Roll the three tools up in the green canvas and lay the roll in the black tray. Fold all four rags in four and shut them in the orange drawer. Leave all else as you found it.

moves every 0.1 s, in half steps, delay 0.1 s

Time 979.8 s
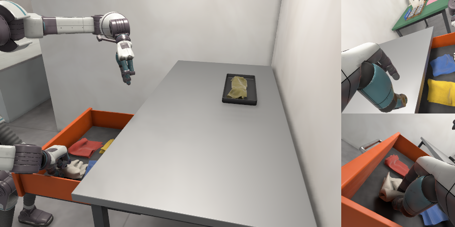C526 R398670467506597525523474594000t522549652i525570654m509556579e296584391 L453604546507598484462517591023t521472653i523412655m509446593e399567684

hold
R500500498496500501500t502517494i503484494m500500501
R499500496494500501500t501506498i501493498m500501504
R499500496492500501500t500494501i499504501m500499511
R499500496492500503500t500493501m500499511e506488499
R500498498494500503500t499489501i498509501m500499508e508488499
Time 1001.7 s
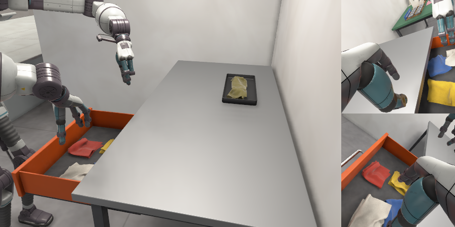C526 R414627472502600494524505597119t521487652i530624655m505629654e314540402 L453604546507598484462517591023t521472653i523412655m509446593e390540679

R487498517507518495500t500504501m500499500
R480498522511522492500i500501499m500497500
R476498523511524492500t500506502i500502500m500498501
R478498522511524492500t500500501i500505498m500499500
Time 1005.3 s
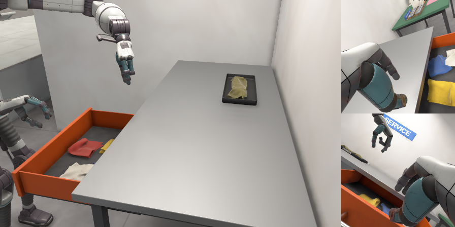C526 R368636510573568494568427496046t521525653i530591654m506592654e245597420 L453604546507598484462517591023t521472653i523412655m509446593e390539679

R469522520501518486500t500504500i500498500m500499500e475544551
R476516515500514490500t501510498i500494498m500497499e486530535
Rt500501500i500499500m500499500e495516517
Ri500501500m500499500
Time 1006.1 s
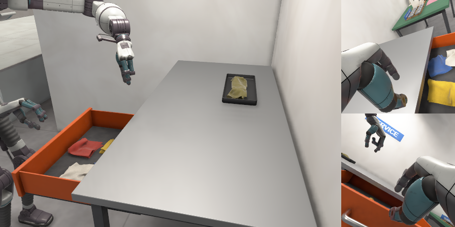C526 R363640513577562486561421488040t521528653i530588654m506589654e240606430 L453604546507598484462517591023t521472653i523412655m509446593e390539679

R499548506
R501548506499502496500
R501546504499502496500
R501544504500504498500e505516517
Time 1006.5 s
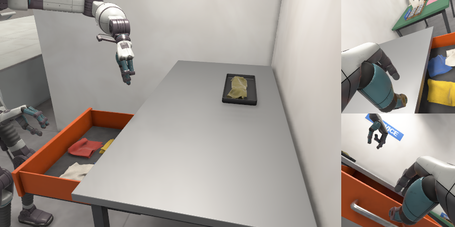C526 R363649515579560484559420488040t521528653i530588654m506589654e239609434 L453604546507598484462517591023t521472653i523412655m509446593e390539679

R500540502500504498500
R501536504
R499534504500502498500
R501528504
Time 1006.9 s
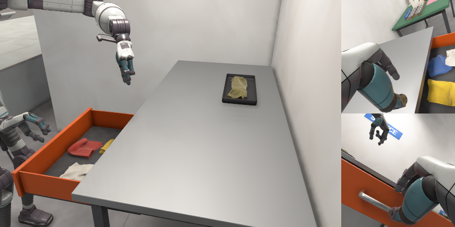C526 R363657515579559483557419487040t521528653i530588654m506589654e240612437 L453604546507598484462517591023t521472653i523412655m509446593e390539679

R502526502500502498500
R506524499
R512522498
R517520495
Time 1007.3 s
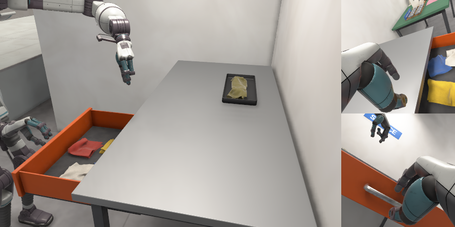C526 R363662515580557482556418487040t521528653i530588654m506589654e240615440 L453604546507598484462517591023t521472653i523412655m509446593e390539679

R521520494
R524518496
R524514496
R523512494
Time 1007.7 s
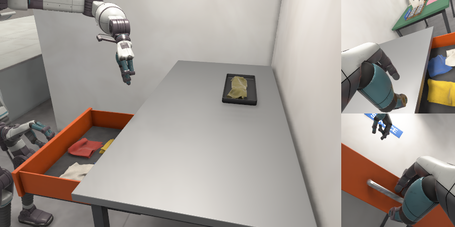C526 R368666514580557482556418487040t521528653i530588654m506589654e243617442 L453604546507598484462517591023t521472653i523412655m509446593e390539679

R517510495
R511506496
R506504499
hold
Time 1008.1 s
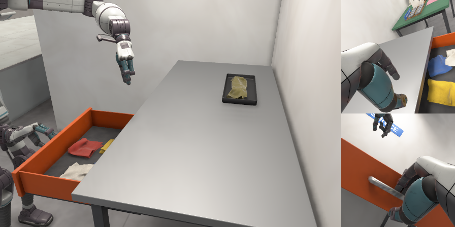C526 R371668513580557482556418487040t521528653i530588654m506589654e245618443 L453604546507598484462517591023t521472653i523412655m509446593e390539679

hold
Rt500501500
Rt500504500i500497500m500496500
Ri500496500m500495500
Rt500503500i500496500
Rt500504499i500498500m500499500
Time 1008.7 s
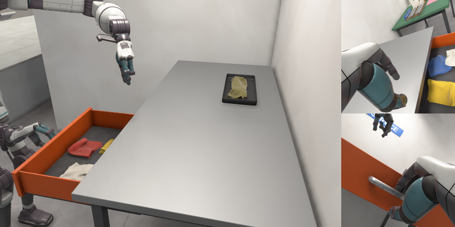C526 R371668513580557482556418487034t522531653i530586654m506585654e245618443 L453604546507598484462517591023t521472653i523412655m509446593e390539679

Rt499500500i500501500
Rt500501500i500499500m500499500
Rt501508498i500494499m500497499
Rt500501500i500499500m500498500
Rt500503500i500497500m500496500
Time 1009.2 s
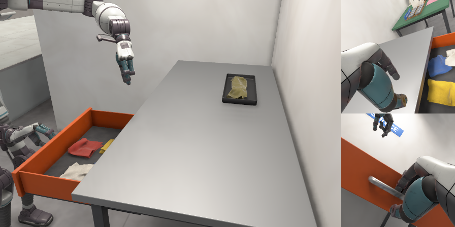C526 R371668513580557482556418487024t522537652i530581654m506582654e245618443 L453604546507598484462517591023t521472653i523412655m509446593e390539679

Ri501500500m500500501
Rt501513497i500491498m500496499
Rt500499500i500500501m500498500
Rt500499501i500501501m500499500
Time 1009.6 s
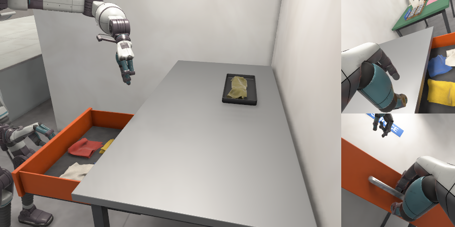C526 R371668513580557482556418487015t522543652i530577653m506579654e245618443 L453604546507598484462517591023t521472653i523412655m509446593e390539679

Rt500506498i500497499m500497499
Rt499498501i500498500m500499500
Rt499501501i500497501m500496501
Rt499499502i500499501m500497501
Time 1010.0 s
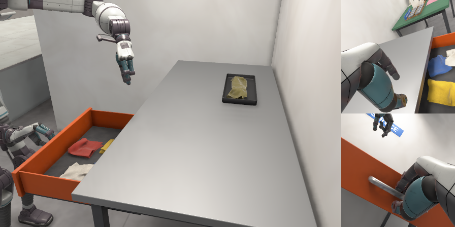C526 R371668513580557482556418487014t522542652i530576654m506577654e245618443 L453604546507598484462517591023t521472653i523412655m509446593e390539679

Rt500502500m500499500
Rt501513496i500491497m500496498
Rt500501500i500499500m500499500
Rt500501501m500496501
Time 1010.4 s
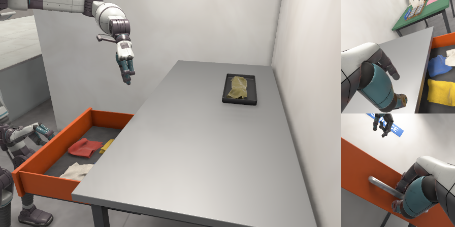C526 R372668513580557482556418487004t522548651i530572654m506573654e245618443 L453604546507598484462517591023t521472653i523412655m509446593e390539679

Rt500498502i500503501m500497501
Rt500503500m500495500
Rt500505500m500494500
Rm500497500
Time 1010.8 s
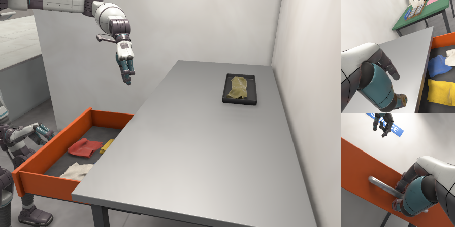C526 R371668513580557482556418487004t522548653i530575655m506570655e245618443 L453604546507598484462517591023t521472653i523412655m509446593e390539679

Rt500499500i500499500m500499499
Rt501506497i500494498m500497498
Rt502516493i500487495m501494496
Rt503525489i499482493m501490495
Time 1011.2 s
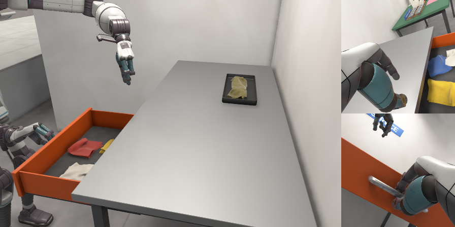C526 R372668513580557482556418487000t522552652i530572654m506568655e245618443 L453604546507598484462517591023t521472653i523412655m509446593e390539679

Ri499485494
hold
Rm500495497
hold
R500494500
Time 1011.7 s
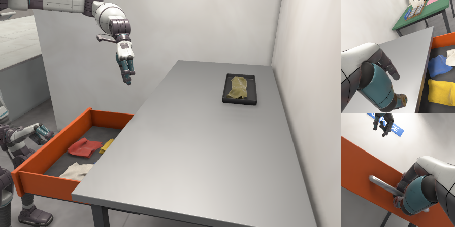C526 R372669513580558482556418487000t522555651i529569653m506564653e245618443 L453604546507598484462517591023t521472653i523412655m509446593e390539679

R502494500
R504494499m500495498
R508496499
R512496498e511498496
R513494496m501495498
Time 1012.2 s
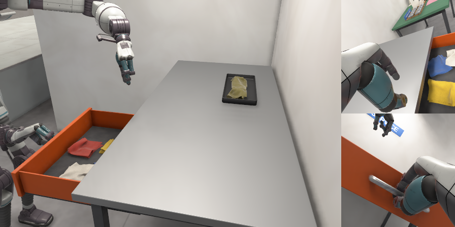C526 R373669513580557482556418487000t522555651i529568652m506563652e246618443 L453604546507598484462517591023t521472653i523412655m509446593e390539679

R517494495
R520496496i500488495
R522496496
R521496494
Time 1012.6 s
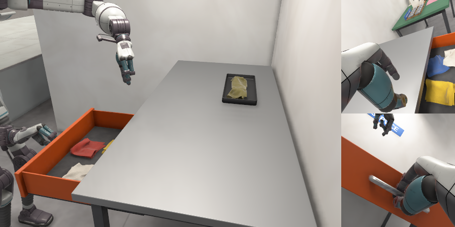C526 R376669512580557482556418487000t522554651i530567652m507562652e248618443 L453604546507598484462517591023t521472653i523412655m509446593e390539679

R523494494
R527494493
R529494493
R529496493
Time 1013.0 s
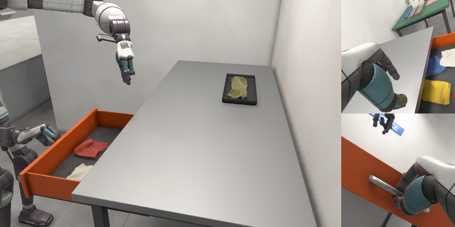C526 R381669511580557482556418487000t522554651i530567652m507562652e250619443 L453604546507598484462517591023t521472653i523412655m509446593e390539679

R528496495t503522490
R526496495
R526494495
R527494493
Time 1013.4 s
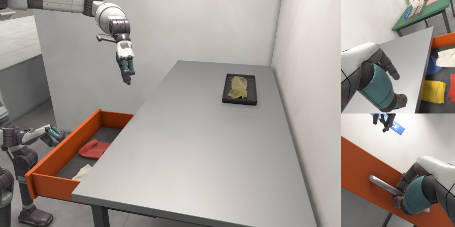C526 R386669510580557482556418487000t522554651i530567652m507562652e253620444 L453604546507598484462517591023t521472653i523412655m509446593e390539679

R529496493e522500496
R530496495
R528494495
R526494495
